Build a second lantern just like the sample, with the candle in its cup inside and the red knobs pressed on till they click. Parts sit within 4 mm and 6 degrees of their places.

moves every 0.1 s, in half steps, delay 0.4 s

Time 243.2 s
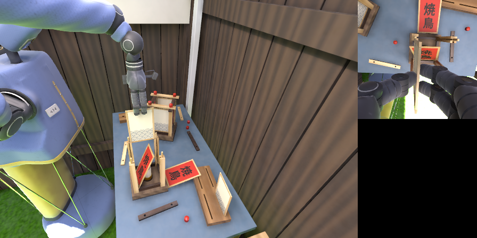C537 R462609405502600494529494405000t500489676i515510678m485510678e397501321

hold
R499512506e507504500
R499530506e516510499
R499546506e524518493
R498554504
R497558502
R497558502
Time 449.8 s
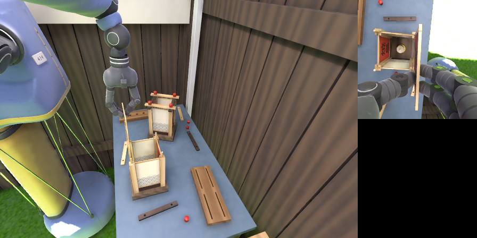C537 R450601390495600492405493468000t500488676i515509677m485510678e416484301

R495498503503504498500
hold
R498496504502502499500
R498496504503502501500
hold
hold
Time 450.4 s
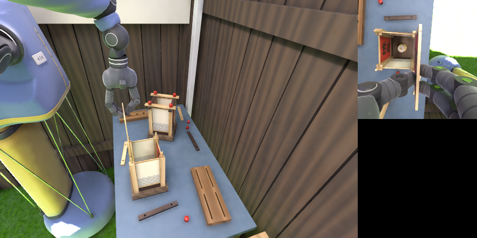C537 R450601390496600494404495471000t500488676i515509677m485510678e415486298

Rt500508497i500489494
hold
hold
R495496503
hold
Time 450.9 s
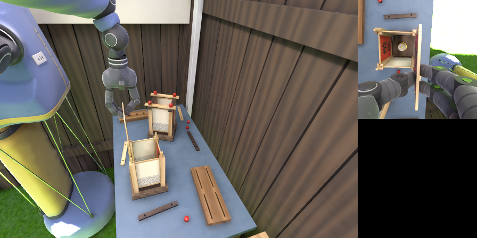C537 R450601391496600496404495472000t500488676i515509677m485510678e414487297

hold
hold
R497498502
R496498501501502497500
hold
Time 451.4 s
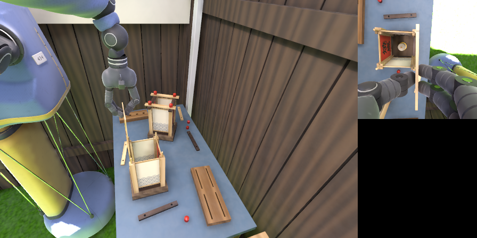C537 R449601391496600496404495472000t500487676i515508676m485510678e414487297

R496498501501502497500
R497500502501504497500
R497500502501504497500
R497500502501502497500
R498502501
R498504501
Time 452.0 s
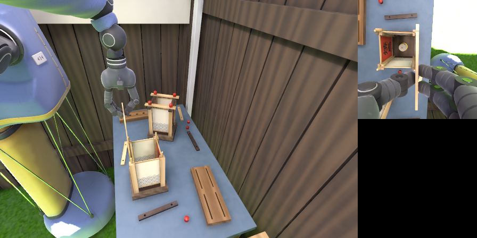C537 R449601390498600497404497474000t500487676i515508676m485510678e414488296

R497506502
R495506503
R497508502
R497508502
R497508502
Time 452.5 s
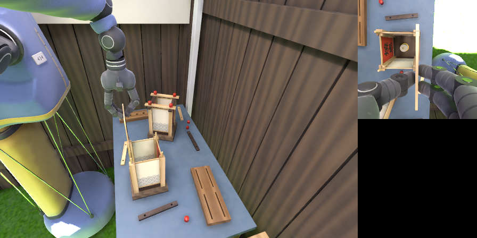C537 R449602390499600497403499475000t500487676i515508676m485510678e413489295

R497506502
R497506502
R497506502e497508492
R498508501e497508492
R498508501e500510493
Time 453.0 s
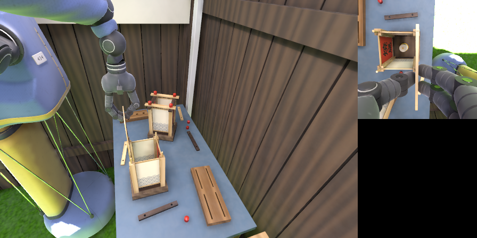C537 R449605391499600497403498475000t500487676i515508676m485510678e415490296

R497506502
R497504502
hold
hold
hold
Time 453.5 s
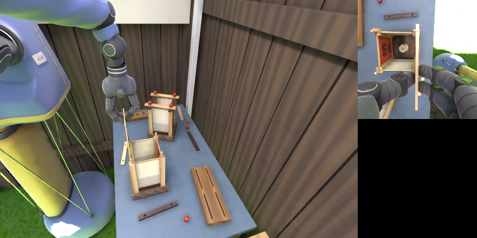C537 R449608390499600497403498475000t500487676i515508676m485510678e416491296

R498498504
R499500506
R499502506
R498502504
R497502502
R497502502
R497504502
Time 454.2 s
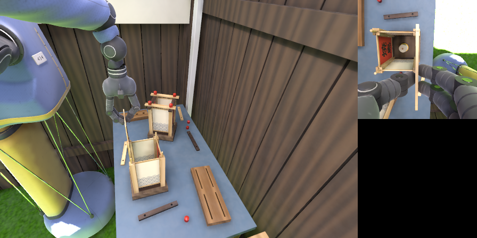C537 R449609391499600497403499475000t500487676i515508676m485510678e416491296

R497504502
R497504502
R497504502
R497504502
hold
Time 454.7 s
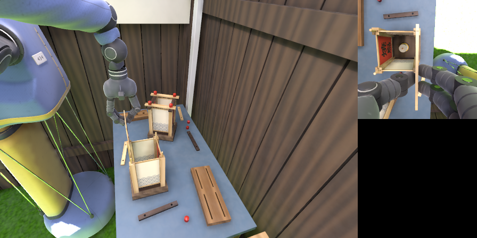C537 R450611391499600497403498475000t500487676i515508676m485510678e417492297

hold
hold
R497512499
R497530499
R497546499e514526495
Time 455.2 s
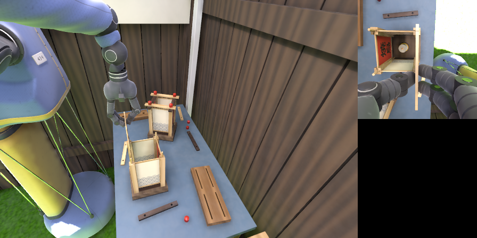C537 R450612391499600497403498475000t500487676i515508676m485510678e418493297

R498554501
R497558502e522558487
R497558502e522568482
R496560501e519554489
R495558503
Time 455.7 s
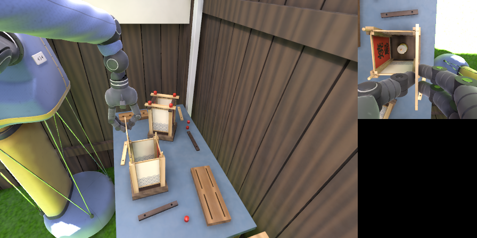C537 R450620390499600497403498475000t500487676i515508676m485510678e420495297

R495558503e518558490
R497558502e514568485
R497560499e512556489
R497558499
R497550502e510546493
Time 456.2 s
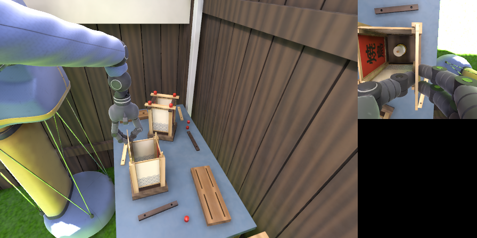C537 R449637391499600497403498475000t500487676i515508676m485510678e428507298

R497540502e504556488
R497528502e497544482
R497518502e496524488
hold
R497500502
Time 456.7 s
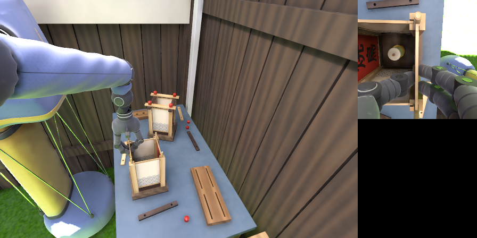C537 R449653391499600497403498475000t500487676i515508676m485510678e434521298

hold
hold
Rt500505498i500495498m500496498
Rt500499500i500499500m500499500
Rt500498500i500501500m500502500
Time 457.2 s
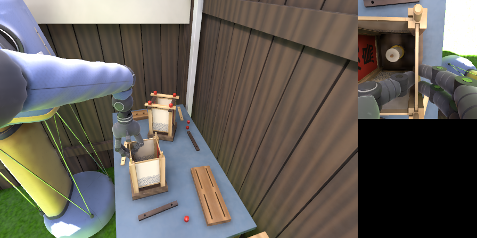C537 R449657391499600497403499475000t500487676i515508676m485510678e435526297

Rt500497500i500503500m500503500
Rt500497500i500504500m500504500
Rt500494500i500508501m500508500
hold
Rt500497500i500506501
Ri500503501
Ri500502501
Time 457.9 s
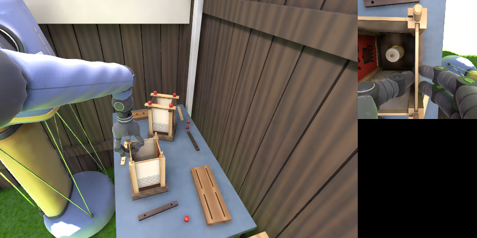C537 R449657391499600497403499475007t500483676i515512676m485513678e435526297

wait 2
R497474502
R497450502
R497442502
R497448502
R499470503e488484494
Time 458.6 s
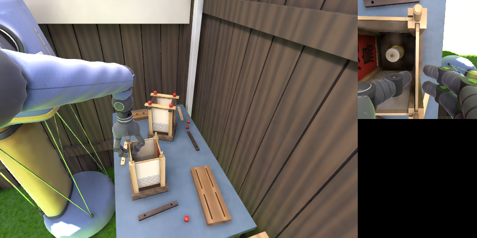C537 R449657391499600497403499475017t500479677i515519678m485519678e435526297

R499490503e494494495
hold
hold
Rt500499500i500501500m500501500
Rt500490504i500511503m500510503
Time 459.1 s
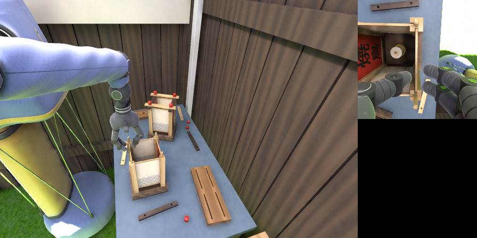C537 R449645391500600498403499475017t500479677i515519678m485519678e431521295

R497496502t500470507i500533507m500532506
Rt500449505i500553504m500555503
Rt500444498i500554498m500558497
Rt500461494i500539493m500541493
Rt500477493i500522494
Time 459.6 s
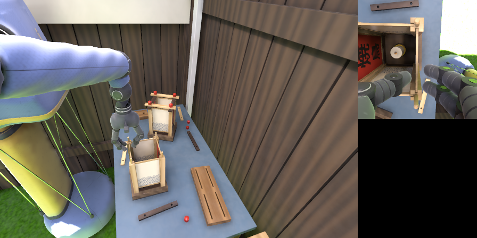C537 R449645391499600497403499475022t500477677i515521679m485522679e431521295

Rt500489496
Ri500505499
R498494501t500503499i500496499m500496500
R500476500500502500500t500513500i500488500m500487500
R502458496500508500500i500488500
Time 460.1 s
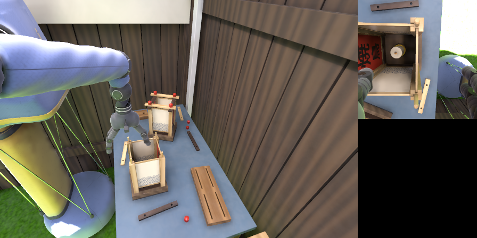C537 R449645391499600497403499475151t500413678i515586679m485588679e431521295

R511452485502518499500t500511500i500489500m500489500
R523458474500530500500t500507500i500489500m500488500
R529470468500536500500t500506500i500489500m500488500e465502471
R530478467500536500500t500506500i500489500m500488500e467504474
R528484466500536500500t500507500i500489500m500488500
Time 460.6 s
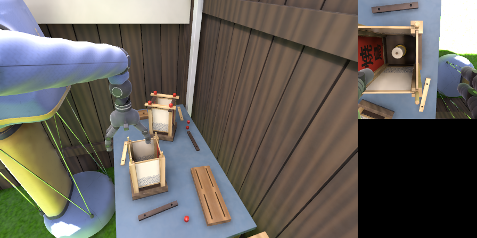C537 R450641390499600497403499478138t500418677i515579678m485578678e429519294

R529486468500536500500t500508500i500489500m500488500
R529490468499536498500t500508500i500489500m500488500
R528492466499536498500t500509500i500488500m500488499
R529494468499536498500t500509500i500488497m500488493
R529496468499536498500t500509500i500488492m500488488e483510485
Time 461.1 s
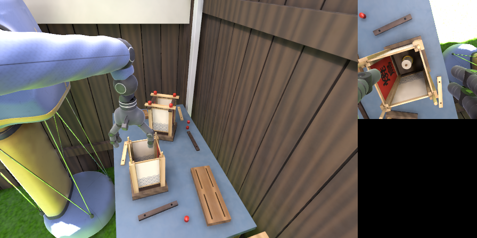C537 R458633381498600499400499509110t500429677i515563678m485561678e420520287

R528498466499536498500t500509499i500488485m500487484e483510485
R529498468499536498500t500509499i500489485m500489488e481510484
R527500469500536500500t500511493i500490490m500490494
R528502466500536500500t500512488i500491496m500498498
R529506465499536498500t500512485i500497499m500496500
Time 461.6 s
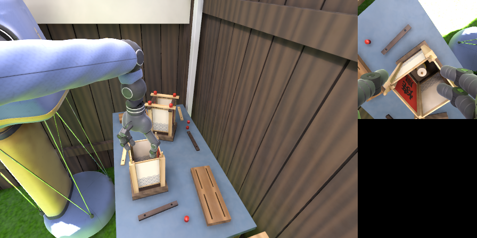C537 R467632372499600500410499543078t500442677i515544675m485541672e415523282

R528508466499536498500t500512488i500496500
R527510469499536498500t500510493
R527516469499536498500t500508498
R529526468499536498500t500495504i500498499m500498499e497512495
R527540469499532498500t500497502i500496498m500496498e501514497
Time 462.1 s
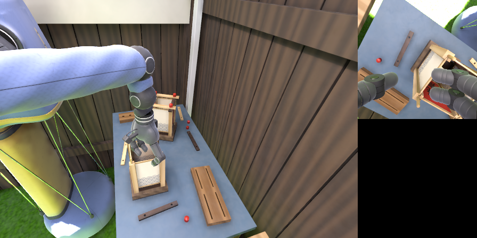C537 R475633362498600501429499571046t500461665i515529660m485529660e412526279

R515566480499520498500t500503499i500500499m500499500e507524500
R504590492499508498500i500501500m500501500e510528500
R498602501501502497500i500502501m500502501e516530506
R497604502e521532510
R497604502
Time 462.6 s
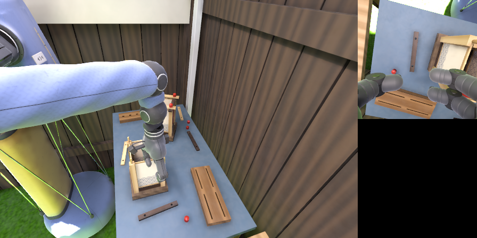C537 R484641353499600501457499590037t500466661i515526660m485525659e411529278

R497602502
R497602502e527534515
R497602502
R497602502
R495598503
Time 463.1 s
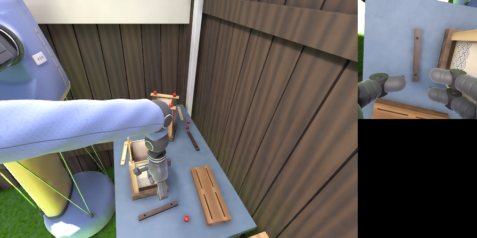C537 R485668352498600500461499592032t500472659i515526660m485526660e418536281

R495576503
R497552502e508542504
R495526503e498532497
hold
hold
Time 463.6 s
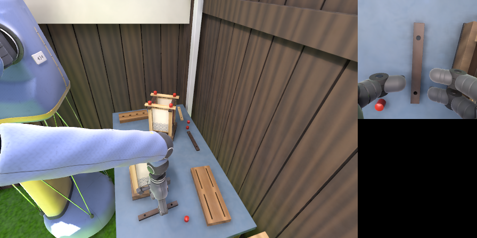C537 R485697352498600501461499592032t500472659i515527660m485526660e427546287

R498496501499500498500
hold
hold
hold
hold
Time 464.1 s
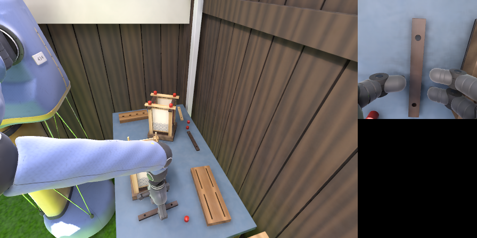C537 R484704352499600501461499592032t500472659i515527660m485526660e427551287

R498496501
hold
R498496501
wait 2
R497512502
R497526502e497536499
R497528502e496542498
R496520501e496528498
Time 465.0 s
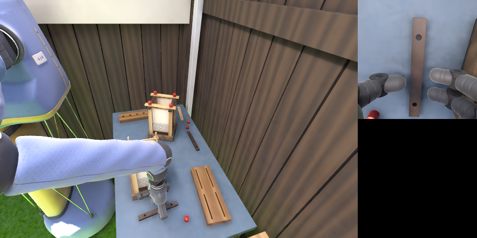C537 R485704352500600500461499592032t500472659i515527660m485526660e427551287

R498508501e501512502
Re501506502
hold
R498496501
hold
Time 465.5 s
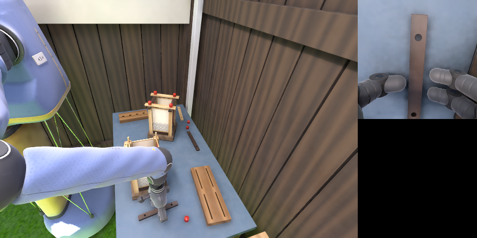C537 R484710352499600500461499592032t500472659i515527660m485526660e427557287

hold
R499496503t500505500i500495500m500495500e500508500
Re496514498
Ri500495500m500495500
Rt500503500i500495500m500495500
Ri500495500m500495500
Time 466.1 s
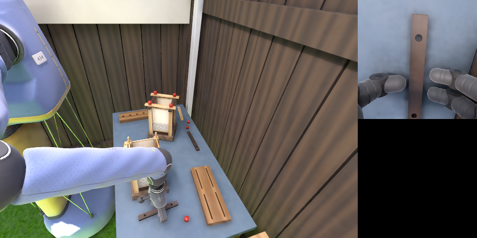C537 R484710352500600500461499592031t500472659i515526660m485526660e427558287

R499496503t500503500i500495500m500495500
Rt500503500i500495500m500495500
Rt500504500i500495500m500495500
Rt500500499i500499500m500499500
Rt500502498i500498499m500498499
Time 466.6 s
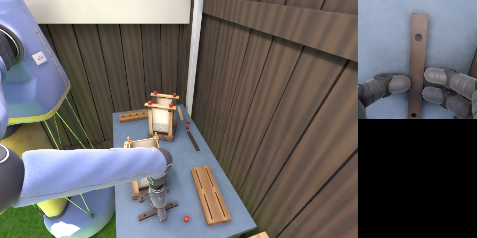C537 R485710352500600500461499592017t500478659i515518660m485518660e426559287

R498494501t500504496i500497497m500497497
R498474501t500506496i500496497m500496497
R497450502t500506497
R497422502t500507497i500495498m500494498
R497402502
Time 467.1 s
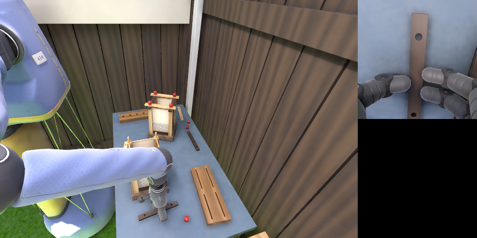C537 R485710352500600500461499592014t500479659i515516660m485516661e427559287

R498392501e476466480
R498392501e477462484
R499392503
R498390501
R497388502
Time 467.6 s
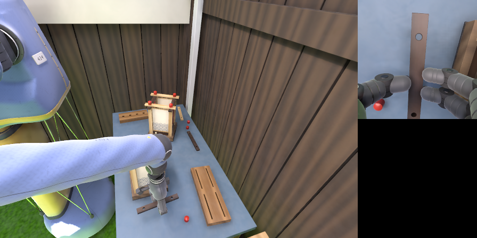C537 R485692352501600501461500592014t500479659i515516660m485516660e421554283

R495390503499498503500e485470493
R490392510499490503500e491468497
R482396520498480501500
R475414527498470501500
R470432531499466503500
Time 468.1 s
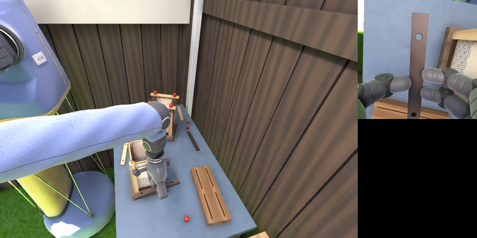C537 R485663352501600501460500592014t500479659i515516660m485516660e413546278

R470446533499464503500e505476507
R470458533498462501500e506466508
R470466533498462501500e502462506
R467470533499464503500e502466506
R468474532499464503500e502478503
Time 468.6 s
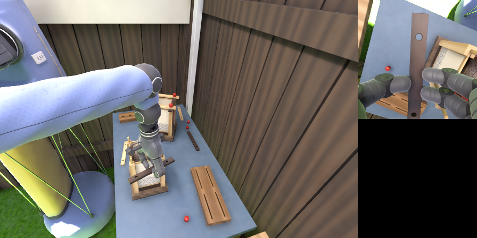C537 R478639358501600501437500578014t500479659i515516660m485516661e410537276

R468478532501464502500e502488503
R468484532500464500500e502492503
R468486532500464500500
R468486532500464500500
R468488532501464502500
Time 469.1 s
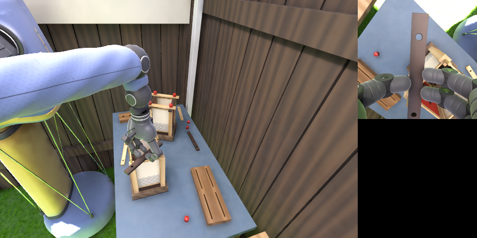C537 R471633366500600500416500554014t500479659i515516660m485516661e412530278

R468492532501464502500
R468496532500464500500e507480510
R468500532500462500500e508472511
R468500532500464500500e508484509
R467506533501464502500e510496508
